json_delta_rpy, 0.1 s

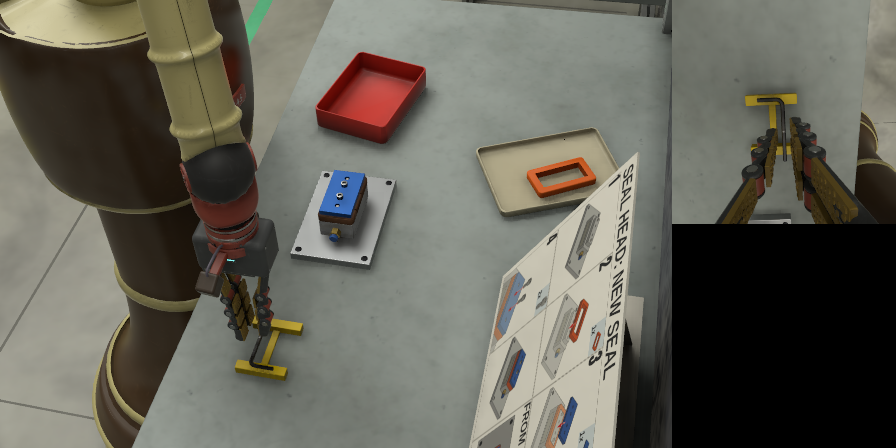R 407 -342 910, 0 0 -100, -99 -17 0, 15. Camera 929 -1018 1945, -34 61 -72, 91 42 -8

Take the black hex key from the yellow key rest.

{"arm": {"position": {"x": 0.8, "y": -0.6, "z": -10.2}}}
